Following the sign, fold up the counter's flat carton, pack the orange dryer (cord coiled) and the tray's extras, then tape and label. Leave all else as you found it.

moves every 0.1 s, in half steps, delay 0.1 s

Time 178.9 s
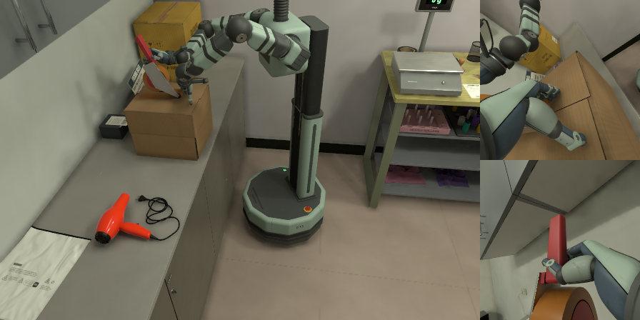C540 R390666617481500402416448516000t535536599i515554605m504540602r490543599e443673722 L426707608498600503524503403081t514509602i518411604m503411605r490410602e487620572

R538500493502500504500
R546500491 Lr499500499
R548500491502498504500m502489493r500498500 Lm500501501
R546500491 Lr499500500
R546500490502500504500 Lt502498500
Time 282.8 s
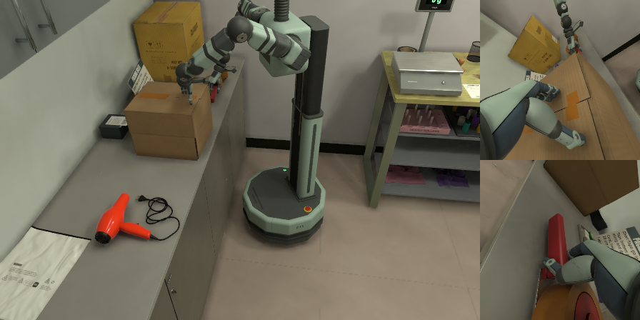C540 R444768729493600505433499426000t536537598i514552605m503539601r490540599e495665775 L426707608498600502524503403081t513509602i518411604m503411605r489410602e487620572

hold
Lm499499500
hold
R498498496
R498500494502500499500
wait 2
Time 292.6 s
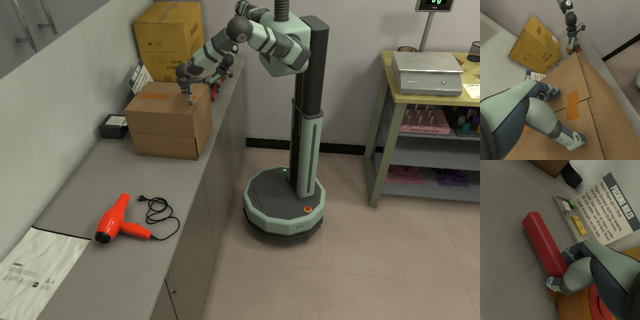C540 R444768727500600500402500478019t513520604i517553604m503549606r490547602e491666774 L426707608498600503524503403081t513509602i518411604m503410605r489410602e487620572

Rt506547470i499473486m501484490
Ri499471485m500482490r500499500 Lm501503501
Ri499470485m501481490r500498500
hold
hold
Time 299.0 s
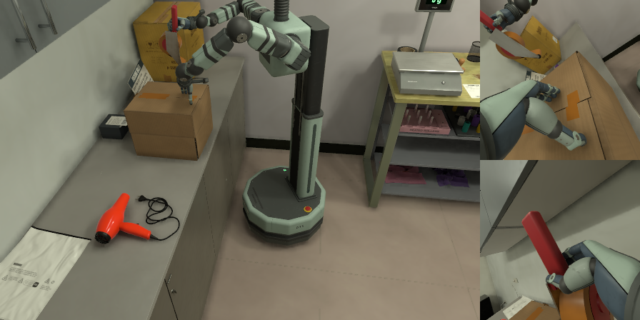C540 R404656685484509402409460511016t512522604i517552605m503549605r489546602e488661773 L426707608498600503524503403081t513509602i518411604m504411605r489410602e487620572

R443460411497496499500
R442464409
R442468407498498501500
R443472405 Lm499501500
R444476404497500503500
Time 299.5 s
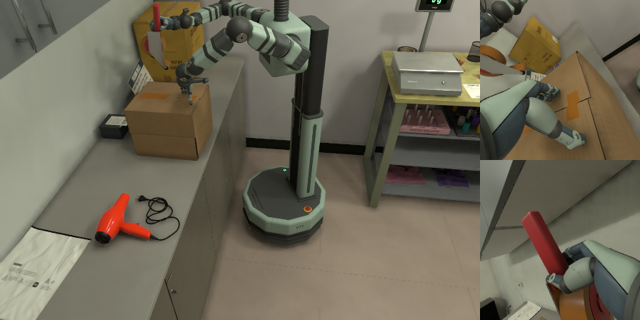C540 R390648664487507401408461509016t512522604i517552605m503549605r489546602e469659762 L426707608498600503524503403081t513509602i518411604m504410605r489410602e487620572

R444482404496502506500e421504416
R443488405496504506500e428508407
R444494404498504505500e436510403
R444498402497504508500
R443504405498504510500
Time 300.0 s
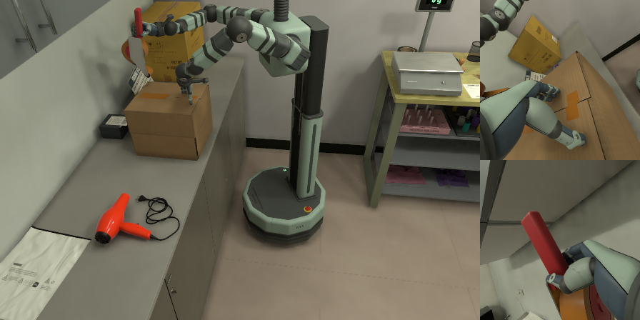C540 R375645640485503401410458512016t512522604i517552605m503549605r489546602e450659741 L426707608498600502524503403081t513509602i518411604m503410605r489410602e487620572

R448512418498504510500
R458512435498504510500
R476510463499504507500
R492502486
hold
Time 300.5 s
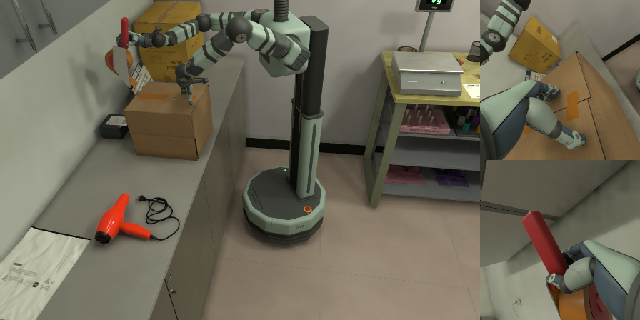C540 R364648623482500402413453515016t512522604i517552605m503549605r489546602e441663717 L426707607498600502524503403081t513509602i518411604m503410605r489410602e488620572

hold
hold
hold
hold
R501498502 Lm500500501
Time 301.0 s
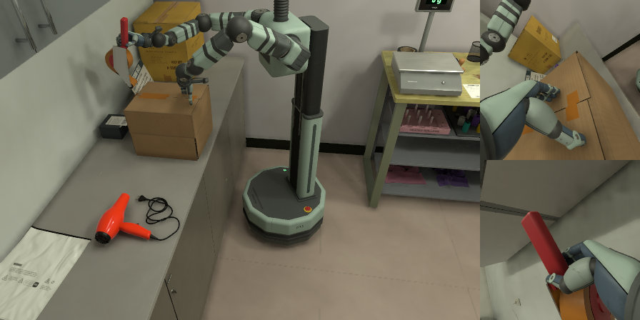C540 R364648623482500402413453516016t512522604i517552605m503549605r489546602e441663717 L426707608498600502524503403081t513509602i518411604m503411605r489410602e488620572

hold
Rm502480488
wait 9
Lm501500500
hold
hold
hold
hold
hold
hold
hold
Lm499500500
hold
hold
hold
hold
hold
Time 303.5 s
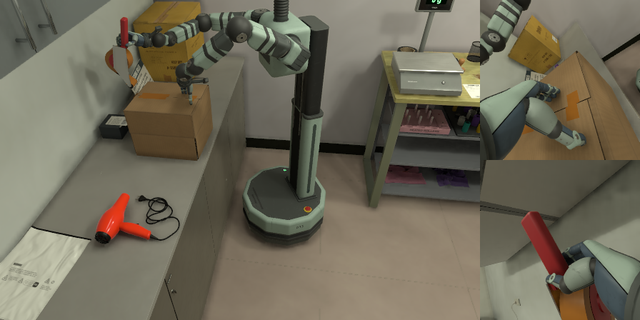C540 R364648623482500402413453516016t512522604i517552605m503549605r489546602e441663717 L426707608498600502524503403081t513509602i518411604m503410605r489410602e488620572

hold
hold
Rt504546472
Lt500498500m501500500
hold
hold
hold
hold
Lm500500501
hold
hold
hold
Lm499500500
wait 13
Lm500499501
hold
hold
hold
hold
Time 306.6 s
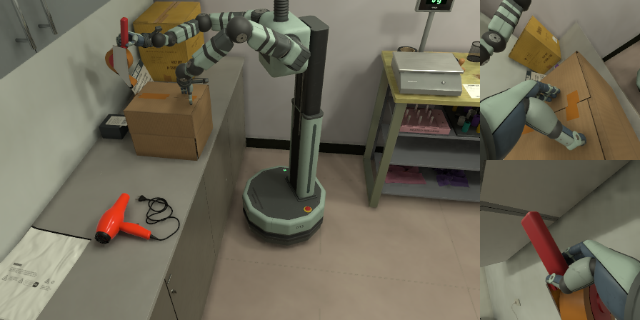C540 R364648623482500402413453516016t512522604i517552605m503549605r489546602e441663717 L426707608498600503524503403081t513509602i518411604m503410606r489410602e488620572

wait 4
Lm500500499
hold
Rt505546472m502480487
hold
hold
hold
Lm500500501
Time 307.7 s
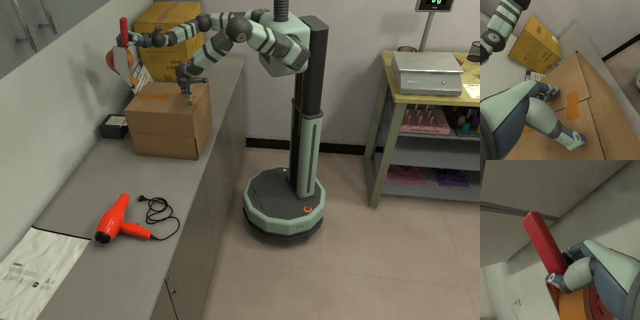C540 R364648623482500402413453516016t513522604i517552605m503548605r489545602e441663717 L426707608498600502524503403081t513509602i518411604m503410605r489410602e488620572

hold
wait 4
Ri499471484r501496498
hold
hold
R482508499499500498500
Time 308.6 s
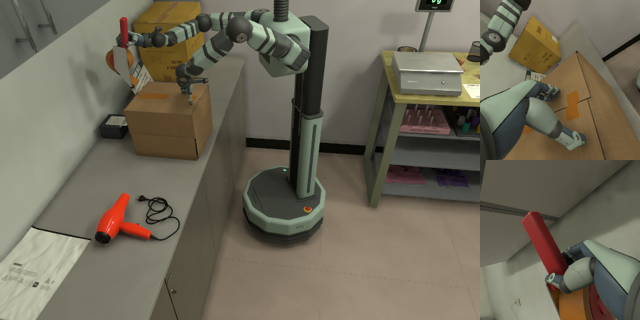C540 R364648623482500402413453516016t513522604i517552605m503548605r490545602e441663717 L426707608498600503524503403081t513509602i518411604m504410605r489410602e488620572

R462522498500500494500
R446536496499500492500
R446546495499500492500
R472558496
R507558495 Lm499500501
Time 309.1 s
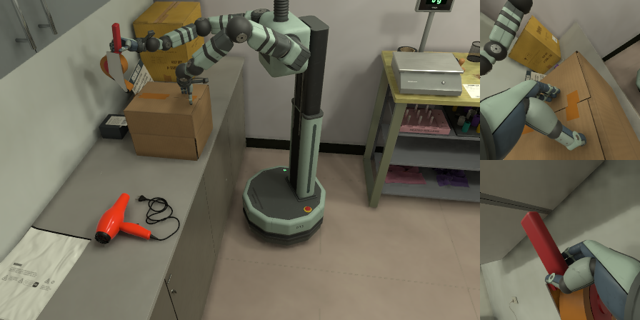C540 R353655623482500402411458516015t513522604i518552605m503548605r490545602e440666707 L426707608498600503524503403081t513509602i518411604m504410605r489410602e488620572

R524538496497502488500
R528512499495502474500
R528494499494500466500 Lm499500500
R527494497493500464500
R528494495494500466500t508548471i498475485m502481488e501488523
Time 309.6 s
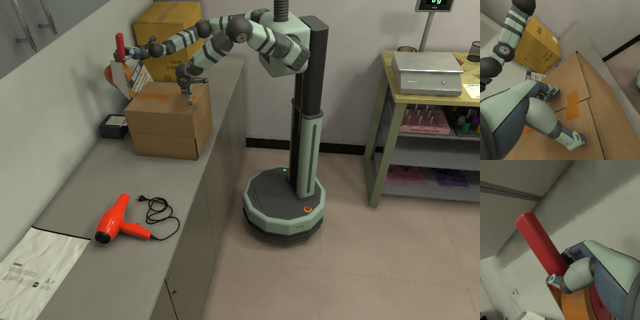C540 R357663622482500402405473518015t510521604i518550604m503548605r489547602e441668712 L426707608498600503524503403081t513509602i518411604m503410606r489410602e488620572

R530494494496500469500e501494519
R536492493499500487500t514548471i498479488r501490496e503498518
R544492490500498506500
R550496490503498518500t518548471i498481489r501487494
R550498490504500524500
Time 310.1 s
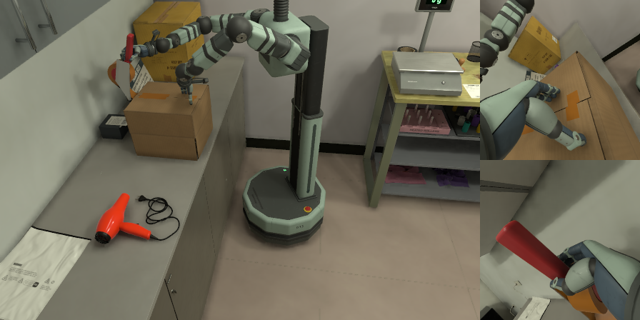C540 R365662620482500402402489518014t502521603i518546603m503549605r489552604e442667719 L426707608498600503524503403081t513509602i518411604m503410605r489410602e488620572

R549502488505500526500t520548471
R548504486505498526500t521548470r501488495
R546506490506498524500
R544508490505500522500
R542508491504500520500t521549469
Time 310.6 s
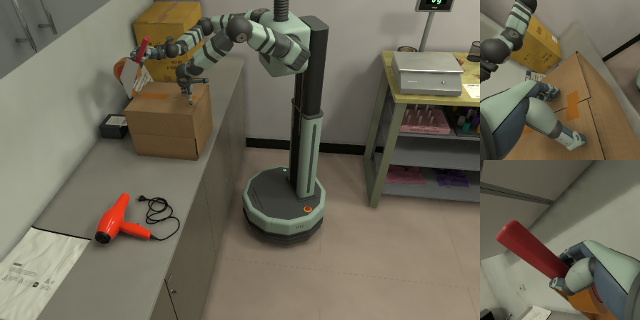C540 R378663618482500402408464517014t503521603i518546603m503549605r488552603e443670721 L426707608498600503524503403081t513509602i518411604m503410605r489410602e487620572

R539508490503498516500
R534508492503498512500t522549468 Lm500499500
R527506493502500510500
R516504496
hold
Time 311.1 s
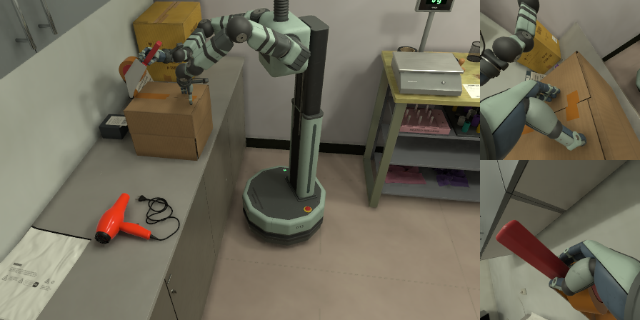C540 R386664616481500402415450516014t504521604i518546603m503549605r488552603e443672721 L426707608498600503524503403081t513509602i518411604m503410605r489410602e487620572

R502502499
hold
hold
hold
Rt521550467i499481490
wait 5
Lm500500501
hold
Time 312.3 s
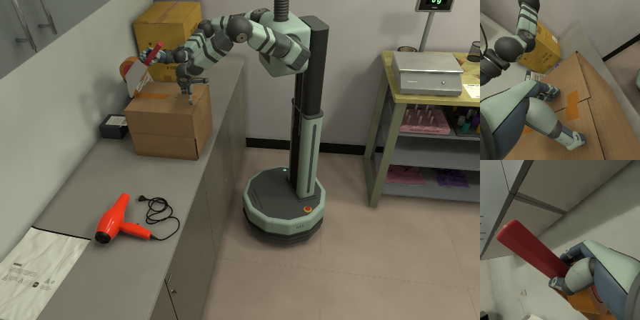C540 R386665616481500402415449516015t504521604i516547603m503549605r488552603e443673721 L426707608498600503524503403081t513509602i518411604m503410605r489410602e487620572

hold
Rt522550466i500481490
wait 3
R512500497 L503494497t499495503i500501500m500501500r500501500
R522500495499498498500 L498476490501498497500t499487503i500504501m500504500r500504500
R533500495500498500500 L480470467500490500500t500485502i500507501m500508500r500508500
R540500496500500500500 L463478442497480499500t500487500i500509500m500510499r500510500
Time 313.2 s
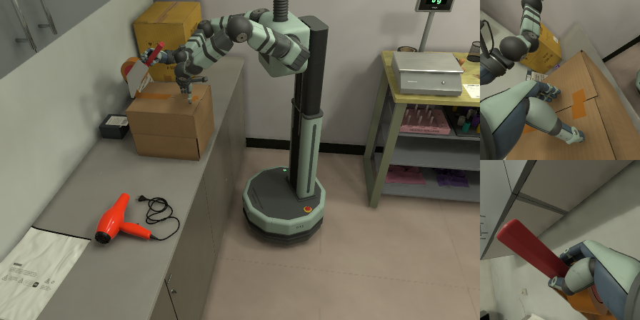C540 R388665616482500402416448515015t506521604i518547604m503549605r488552603e443673721 L425704606499600503525503403076t512501605i518414605m503413606r489413602e488619571

R542496496500500500500e504512505 L456492427495476498500t500491499i500510500m500511499r500511500
R541492494t510547467i499473485m502483489r501497499e503512503 L456500427495476498500t500497500i500510500m500511500r500511500
R540494496499500503500t496540474i500468482m501488492r501499500e502508499 L471514451497484499500t500496500i500510500m500511500r499510500
R540498496t491535478m502487492 L486524482t500496500i500506500m500505500r500505500
R538498497501500502500 L500526500i500505500m500505500r500505500
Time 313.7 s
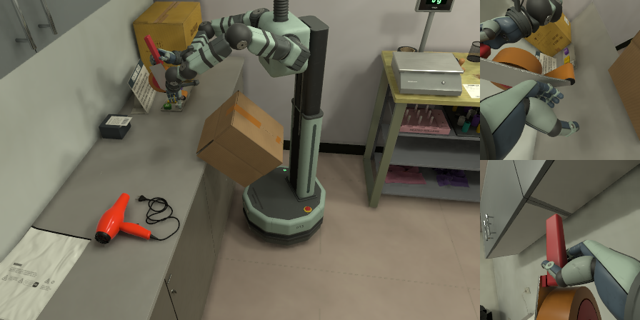C540 R399666614482500402416447515000t536533599i515551604m504538600r490541599e444675723 L415706591501600500542500409046t513489605i517430605m503430605r489430602e487625567

R536496498t485533480m500494497r500499500 L503520503t500492499i500505500r500504500
R540496496500500504500t484533479m501494496 L505510502t502472493i500517498m500509499
R540498496 Lt500501500i500502500m500502500
R539500494502500504500t482534478i501470482m500493495r500499500 L503500501m500501500
R539500494
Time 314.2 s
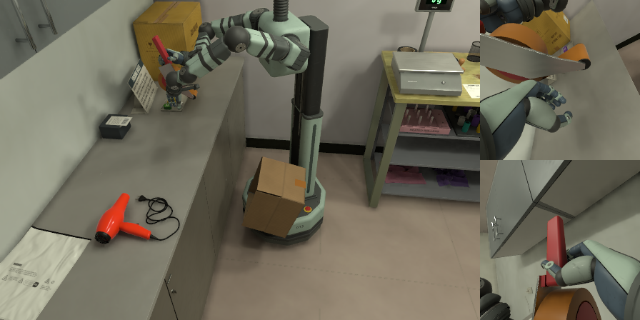C540 R407666613482500402418445515001t534532600i515552605m503539601r490540599e444676722 L415708591500600500541500409026t513476603i518440605m504436605r489434602e486626567

R539498494t481535477i501469481
R540498496
R542496496
R544496492
R544496490
